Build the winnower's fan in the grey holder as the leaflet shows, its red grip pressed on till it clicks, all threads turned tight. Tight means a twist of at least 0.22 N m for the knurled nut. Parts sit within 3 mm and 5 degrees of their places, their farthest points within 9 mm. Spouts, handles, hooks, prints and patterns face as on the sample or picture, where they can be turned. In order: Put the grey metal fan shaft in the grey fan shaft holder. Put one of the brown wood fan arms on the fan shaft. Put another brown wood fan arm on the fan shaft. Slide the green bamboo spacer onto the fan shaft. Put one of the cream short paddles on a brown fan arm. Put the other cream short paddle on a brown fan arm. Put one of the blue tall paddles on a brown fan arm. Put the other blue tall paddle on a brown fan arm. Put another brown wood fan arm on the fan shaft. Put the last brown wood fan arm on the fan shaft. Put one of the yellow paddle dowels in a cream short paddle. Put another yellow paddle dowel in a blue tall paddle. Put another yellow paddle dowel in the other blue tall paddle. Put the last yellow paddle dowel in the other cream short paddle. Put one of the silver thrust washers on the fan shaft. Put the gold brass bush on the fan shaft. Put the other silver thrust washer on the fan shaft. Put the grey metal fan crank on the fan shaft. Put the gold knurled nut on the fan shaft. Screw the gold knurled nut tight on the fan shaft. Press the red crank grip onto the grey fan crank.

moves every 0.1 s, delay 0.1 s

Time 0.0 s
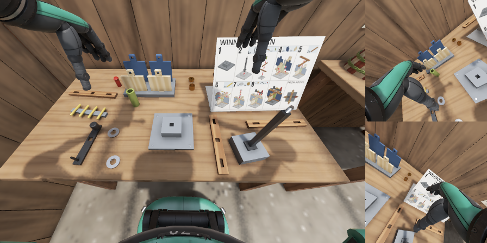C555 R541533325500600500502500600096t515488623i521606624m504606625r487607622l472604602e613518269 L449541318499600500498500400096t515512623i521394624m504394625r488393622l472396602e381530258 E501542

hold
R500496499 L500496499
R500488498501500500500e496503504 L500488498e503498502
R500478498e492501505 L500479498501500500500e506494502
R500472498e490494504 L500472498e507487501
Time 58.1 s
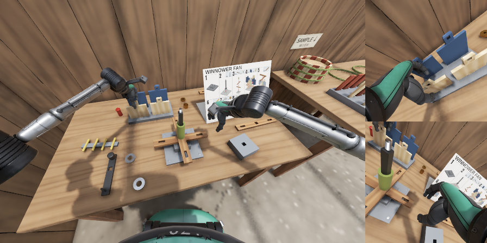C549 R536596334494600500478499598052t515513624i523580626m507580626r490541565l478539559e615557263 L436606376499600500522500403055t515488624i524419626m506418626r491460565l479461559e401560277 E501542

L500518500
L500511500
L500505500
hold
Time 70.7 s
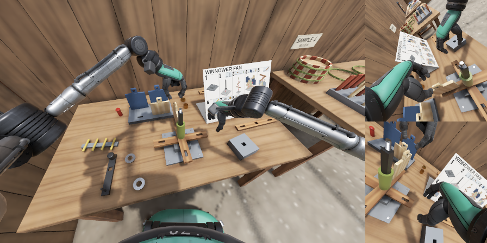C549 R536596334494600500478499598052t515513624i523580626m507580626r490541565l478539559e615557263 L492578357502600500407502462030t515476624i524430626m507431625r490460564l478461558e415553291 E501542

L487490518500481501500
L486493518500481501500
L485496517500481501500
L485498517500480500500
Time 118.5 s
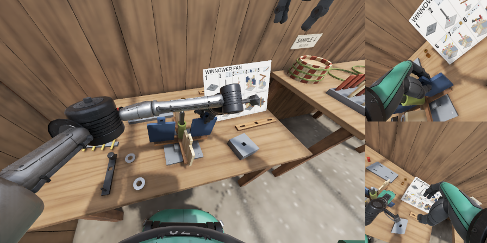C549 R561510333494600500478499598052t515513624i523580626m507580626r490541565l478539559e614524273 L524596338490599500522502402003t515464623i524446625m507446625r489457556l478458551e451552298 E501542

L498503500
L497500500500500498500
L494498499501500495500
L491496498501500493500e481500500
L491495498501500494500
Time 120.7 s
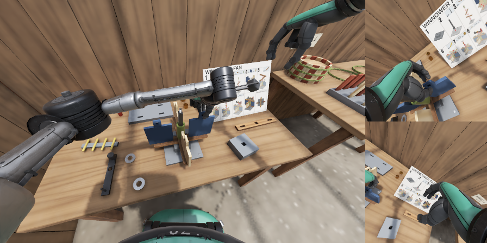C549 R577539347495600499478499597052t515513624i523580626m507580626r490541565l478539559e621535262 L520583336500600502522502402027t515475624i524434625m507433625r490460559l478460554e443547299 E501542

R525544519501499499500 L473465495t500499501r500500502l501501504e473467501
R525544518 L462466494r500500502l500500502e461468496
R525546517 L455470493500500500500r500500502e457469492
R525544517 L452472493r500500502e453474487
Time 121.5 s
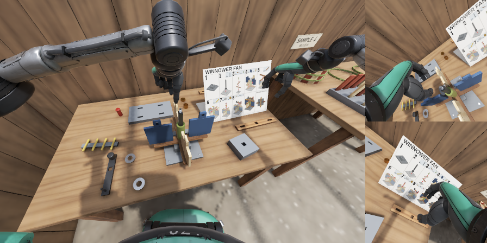C549 R598576362497600500475500597052t515513624i523580626m507580626r490541565l478539559e622544258 L491559331501600503522503402030t515475625i524431625m507431625r490460565l479461560e414525293 E501542

R524548509 L448482490
R525548507501499499500 L449482487
R525548506 L450480484e461497462
R524548504501500499500 L453478482e465494460
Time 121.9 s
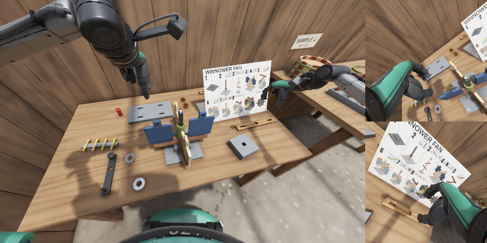C549 R609596366498600500475499597052t515513624i523580626m507580626r490541565l478539559e620550259 L470552327500600503522503403030t515475625i524431625m507431625r490460566l479461560e396525281 E501542

R523547503e492512507 L456477481
R520542503500500499500 L462479483
R518532505 L469482487
R511523504500499499500 L478488492
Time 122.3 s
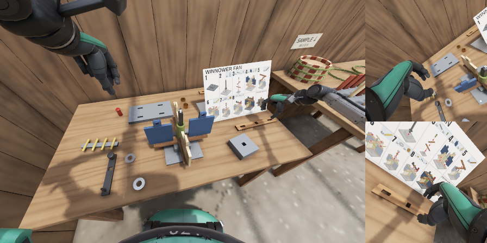C549 R618615367499600501474499597052t515513624i523580626m507580626r490541565l478539559e616555262 L452543319500600503522503403030t515475625i524431625m507431625r490460566l479461560e383523264 E501542

R507513504 L486492496
R503506502501500499500 L493496499
R502502501
hold
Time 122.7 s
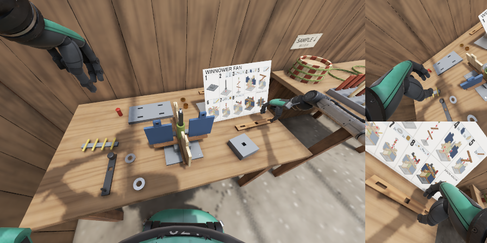C549 R622622369500600501474499596052t515513624i523580626m507580626r490541565l478539559e613558266 L446539317500600503522503403030t515475625i524431625m507431625r490460566l479461560e380523258 E501542

hold
hold
hold
R500503500
R499507500
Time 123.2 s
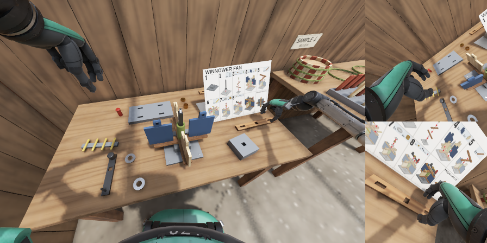C549 R622622369500600501474499596052t515513624i523580626m507580626r490541565l478539559e613558266 L446539317500600502522502403030t515475625i524431625m507431625r490460566l479461560e380523258 E501542

R499514500
R500519501499500500500
R500522501
R499521500
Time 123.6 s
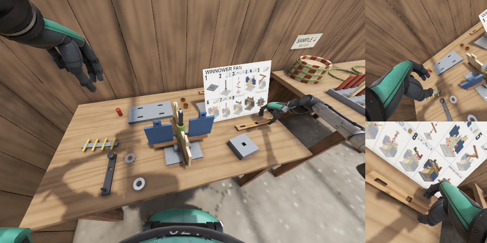C549 R622629369500600500474500596052t515513624i523580626m507580626r490541565l478539559e611560267 L446539317500600502522502403030t515475625i524431625m507431625r490460566l479461560e380523258 E501542

R500516499
R500510499
R500504500
hold
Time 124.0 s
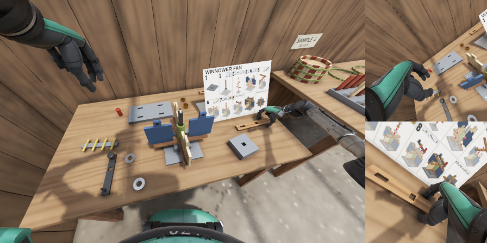C549 R622634369500600500474500596052t515513624i523580626m507580626r490541565l478539559e607563269 L446539317500600502522502403030t515475625i524431625m507431625r490460566l479461560e380523258 E501542

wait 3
R500500501
R500501501
hold
hold
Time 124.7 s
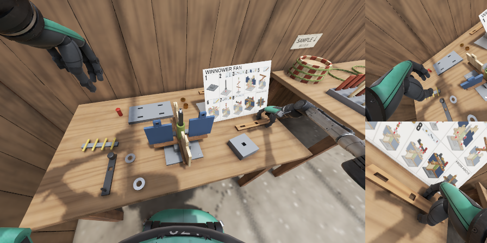C549 R622635369500600500474500596052t515513624i523580626m507580625r490541565l478539559e607563270 L446539317500600502522502403030t515475625i524431625m507431625r490460566l479461560e380523258 E501542

Rt500503500i500497500m500497500
Rt500509500i500491500m500492500
Rt500512500i500488500m500488500
Rt500512500i500489500m500489500
Rt500509500m500495500
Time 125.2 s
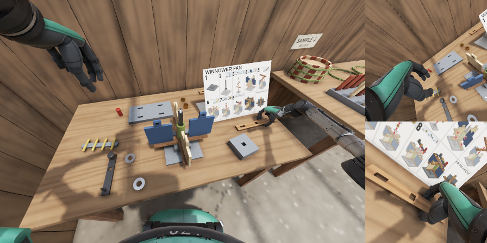C549 R622635369500600500474500596035t515520625i524570626m507570625r490541565l478539559e607563270 L446539317500600502522502403030t515475625i524431625m507431625r490460566l479461560e380523259 E501542

R500501500t501508498i500495499m500497499
Rt502526492i498487496m499489495r500500498l501500498
Rt504541483i497480492m499481491r500500497
Ri497480493l501500497
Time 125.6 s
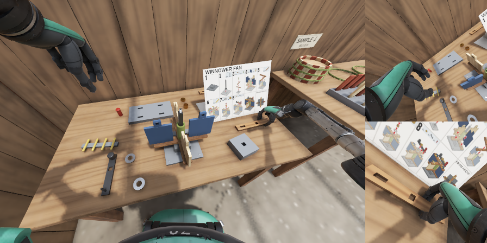C549 R622635369500600500474500596030t515523624i524568626m506568625r490541564l479539558e607563270 L446539317500600502522502403030t515475625i524431625m507431625r490460566l479461560e380523258 E501542

Rt505540484i498478493m499480492r500500497
Rr500500497l500500498
Rt504537485i498479493m499481492l500500498
Rt503532488i497482494m499484493r500500497l500500498
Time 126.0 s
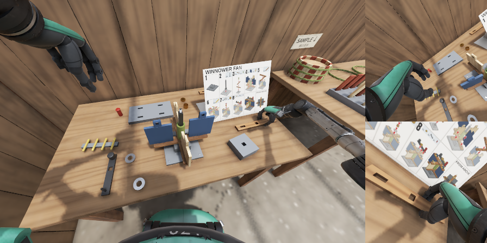C549 R622635369500600500474500596029t515523624i524568626m506568625r490540561l479540555e607563270 L446539317500600502522502403030t515475625i524431625m507431625r490460566l479461560e380523258 E501542

R500500500t503526492i498486496m499487495l500501498
R500495500t502522494i498488497m499489496r500501497l500501498
R499489500t502521494l500501498
R496480499500498500500
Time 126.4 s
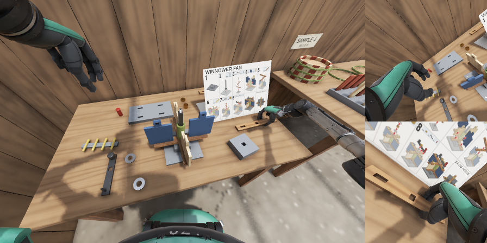C549 R622634369500600500474500596030t515523624i524568626m506568625r491541558l479541553e607563270 L446539317500600502522502403030t515475625i524431625m507431625r490460566l479461560e380523258 E501542

R490474497500495500500t503523493i499487496r499501499l500501499
R477469495500491500500t503529491i499484495m500486495l500501499
R465469493500488500500t504533489i498482494m500484494r499501499
R456470492500486500500t504535488i497482494m499483494r500501499e512489490
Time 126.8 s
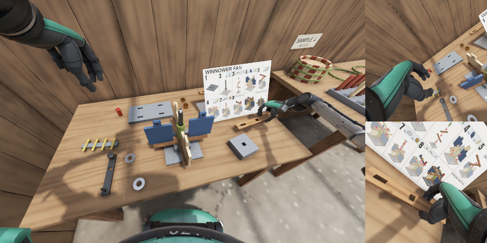C549 R615623368501600500465500594030t515522624i524567626m507568625r490542556l478542551e612560266 L446539317500600502522502403030t515475625i524431625m507431625r490460566l479461560e380523258 E501542

R452471491500484500500i497482494e509490494
R451470492500483501500t504534488m499484494e505492498
R451469492499482501500t503532489i499483495m500485494
R452468492499481501500t503531490i499484495m500486494
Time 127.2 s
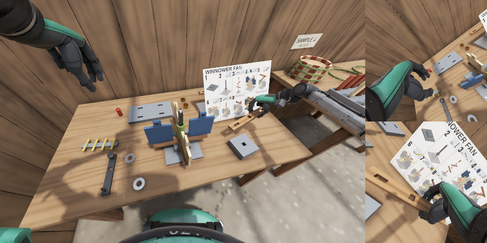C549 R596611365501600501445500584030t515522624i523567626m506567625r490543556l478542551e616556263 L446539317500600502522502403030t515475625i524431625m507431625r490460566l479461560e380523258 E501542

R452467492500481501500t503530491m499486495
R453467492500481501500t503529491i498485496m499487495
R453467492500480500500t503527492i498486496m499488495
R453468491499480500500t503526492i498487496
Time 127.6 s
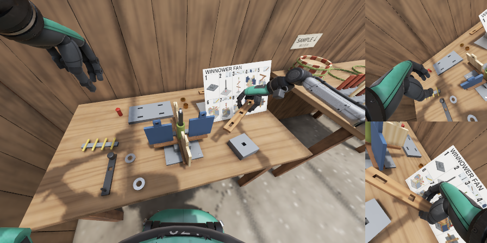C549 R577598361501600501425500566030t515522624i524567626m507567625r490543556l478542551e615554265 L446539317500600502522502403030t515475625i524431625m507431625r490460566l479461560e380523258 E501542

R453468491499480501500t503525493m499489496
R453469490500480501500e487493519
R453470489500480501500t502526493
R452471489500480500500t502527492i498486496m500488496
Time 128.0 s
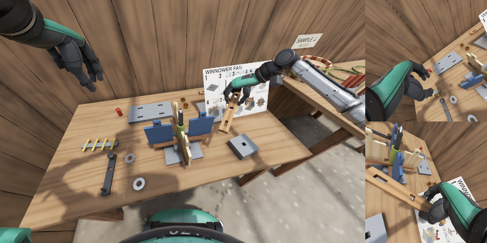C549 R557586358500600501409500542030t515522624i524567626m506567625r490543556l478542551e610553272 L446539317500600502522502403030t515475625i524431625m507431625r490460566l479461560e380523258 E501542

R451473489499481500500 L500500499
R450474488499481500500
R450475487500482500500
R449477487500482500500
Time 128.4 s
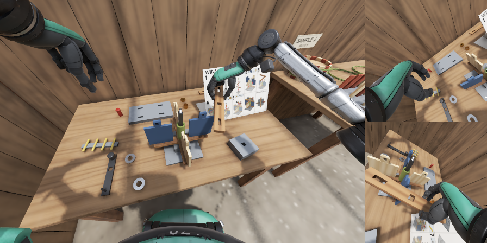C549 R537575353500600500401500516030t515522624i524567626m507567625r490543556l478542551e601550282 L446539317500600502522502403030t515475625i524431625m507431625r490460566l479461560e380523258 E501542

R449479486500483501500e471490522
R448480486499484501500
R448482486500485500500
R450486487500486500500
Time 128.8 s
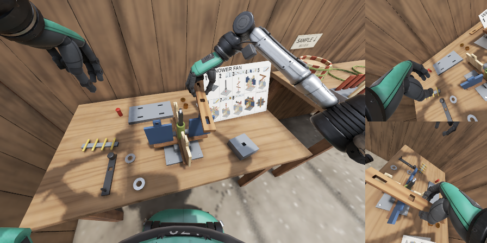C549 R515566347500600500400500492030t515522624i524567626m507568625r490543556l478542551e589547290 L446539317500600502522502403030t515475625i524431625m507431625r490460566l479461560e380523258 E501542

R455491488500489501500
R466497490500493501500
R477503493t504528492
R489507497
